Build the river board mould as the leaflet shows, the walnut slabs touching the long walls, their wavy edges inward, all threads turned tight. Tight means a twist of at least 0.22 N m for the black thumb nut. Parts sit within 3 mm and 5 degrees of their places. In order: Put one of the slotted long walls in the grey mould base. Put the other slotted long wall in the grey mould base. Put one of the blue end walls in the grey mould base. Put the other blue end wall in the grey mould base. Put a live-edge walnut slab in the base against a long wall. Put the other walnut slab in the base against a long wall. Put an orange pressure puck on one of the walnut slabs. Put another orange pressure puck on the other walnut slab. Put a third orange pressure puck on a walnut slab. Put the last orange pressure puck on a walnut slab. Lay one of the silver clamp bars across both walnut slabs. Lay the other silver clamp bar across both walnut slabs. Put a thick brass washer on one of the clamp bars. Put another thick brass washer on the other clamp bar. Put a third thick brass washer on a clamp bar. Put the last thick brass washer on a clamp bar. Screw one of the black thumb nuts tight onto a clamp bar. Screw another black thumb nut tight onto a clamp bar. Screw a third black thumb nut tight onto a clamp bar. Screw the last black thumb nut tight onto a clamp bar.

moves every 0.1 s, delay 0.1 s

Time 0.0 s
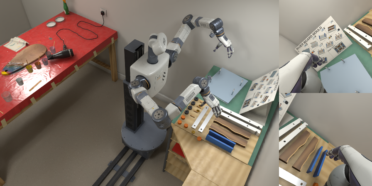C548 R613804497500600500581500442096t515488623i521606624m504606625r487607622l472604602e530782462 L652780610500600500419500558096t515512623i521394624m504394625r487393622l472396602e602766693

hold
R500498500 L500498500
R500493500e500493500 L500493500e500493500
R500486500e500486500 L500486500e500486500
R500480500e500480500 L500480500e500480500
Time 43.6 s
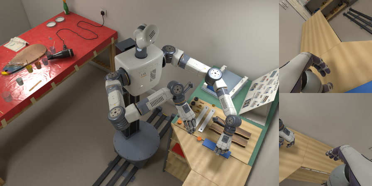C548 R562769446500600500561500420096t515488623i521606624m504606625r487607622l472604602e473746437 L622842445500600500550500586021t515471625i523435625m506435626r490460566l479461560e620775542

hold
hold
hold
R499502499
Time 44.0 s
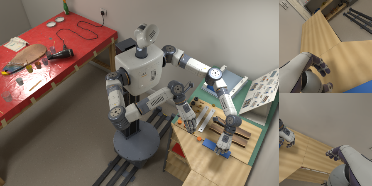C548 R562769446500600500561500420096t515488623i521606624m504606625r487607622l472604602e473746436 L623842446500600500550500586021t515471625i523435625m506435626r490459566l479461560e620775542

R500505500e500505500 L500499500e501502501
R501510501e500510500 Le502504502
R501514500e501515500 Le503506502
R500516500e500517500 Le503507502
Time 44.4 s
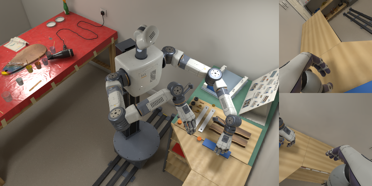C548 R562772446500600500561500420096t515488623i521606624m504606625r487607622l472604602e473748436 L623842446500600500550500586021t515471625i523435625m506435626r490459566l479461560e621776542

R499518499e500519500 Le503508502
R500519500e500519500 Le502509502
R500518500e500518500 Le502509502
R500516500e500516500 L500500500e501508501
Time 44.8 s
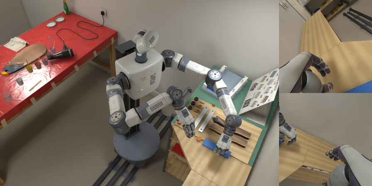C548 R562779446500600500561500420096t515488623i521606624m504606625r487607622l472604602e473756436 L623842446500600500550500586021t515471625i523435625m506435626r490459566l479461560e622779543

R500513500e500513500 Le501506501
R500509500e500509500 Le501504500
hold
hold
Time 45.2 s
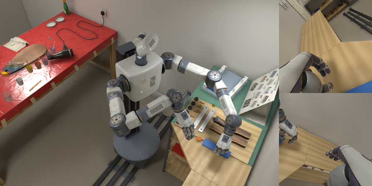C548 R562784446500600500561500420096t515488623i521606624m504606625r487607622l472604602e473761436 L623842446500600500550500586021t515471625i523435625m506435626r490459566l479461560e622782544

hold
hold
L502505504503501498500t500504500i500496500m500496500
L503509509507503495500t500516500i500484500m500485500
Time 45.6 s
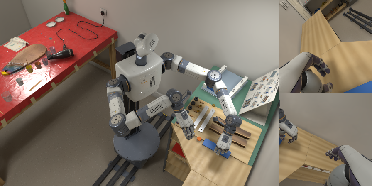C548 R562784446500600500561500420096t515488623i521606624m504606625r487607622l472604602e473762436 L623842446500600500550500586022t515471625i523435625m506434626r490460566l479461560e622782544

L505513516512505492500t500520500i500480500m500480500
L506515519514505491500
L506514518513505492500m500493499
L505510513510504494500
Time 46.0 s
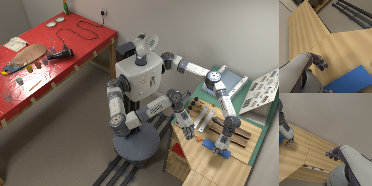C548 R562784446500600500561500420096t515488623i521606624m504606625r487607622l472604602e473762436 L625848453511598516555480581061t514491625i523415625m506415626r490460566l479461560e621781542

L503505507506502496500
hold
hold
hold
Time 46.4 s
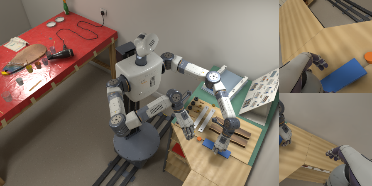C548 R562784446500600500561500420096t515488623i521606624m504606625r487607622l472604602e473762436 L627850456516596523556472578063t514492625i523415625m506414625r490459566l479461560e620780540

L500510503
L502519505
L503524506e501509503
L504521505
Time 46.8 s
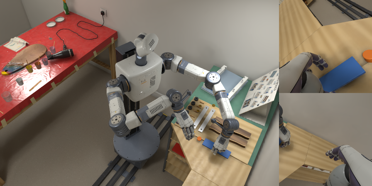C548 R562784446500600500561500420096t515488623i521606624m504606625r487607622l472604602e473762436 L627854457516596523556472578063t514492625i523415625m506414625r490460566l479461560e620782541

L502514503
L501506501
hold
Li501498500
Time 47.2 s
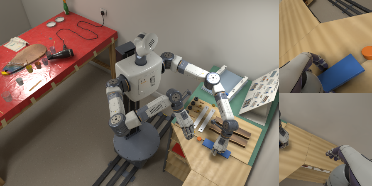C548 R562784446500600500561500420096t515488623i521606624m504606625r487607622l472604602e473762436 L627858458516596522556473579062t514492625i523416625m506414625r490460566l479461560e620784541

Lt501496499i501505500m500505500
Li500505500
Lt500496500m500505500
Lt500495500i500505500m500505500
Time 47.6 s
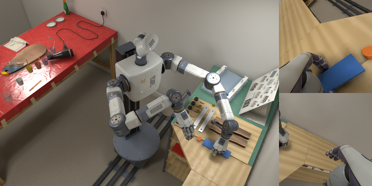C548 R562784446500600500561500420096t515488623i521606624m504606625r487607622l472604602e473762436 L627858458515596522556473579055t515489624i524419625m506419625r490460566l479461560e620784541

Li500505500m500505500
Lt500496500i500505500m500505500
Lt500498500i500501500m500501500
Lt500491499i500503500m500503499r500500498l500500499
Lt501484498i499506500m500506498r500500497l500500497
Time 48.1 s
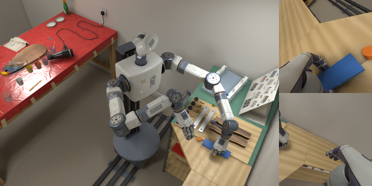C548 R562784446500600500561500420096t515488623i521606624m504606625r487607622l472604602e473762436 L627858458516596522556473579049t515486624i524422625m506422625r490460566l479461560e620784541

Lt501482497i499508499m500508498l501500497
L501502502t501482497i499509499m500509498r500500497
L502493504500499500500i499510499m500510498r500500497l501499497
L503483507498496500500
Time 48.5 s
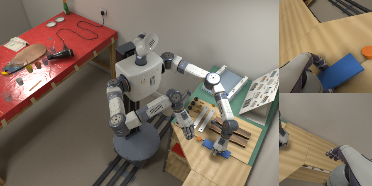C548 R562784446500600500561500420096t515488623i521606624m504606625r487607622l472604602e473762436 L627858458516596522556473579047t515484624i523422625m506422625r490460562l479461556e620784541

L507471518493489502500r500500497l500500498
Re499500500 L509467531489481504500i500509499m500509498l500500498e528476559
L512473541487475507500r500499497l500500498e527481573
L512482544486473509500e520488575
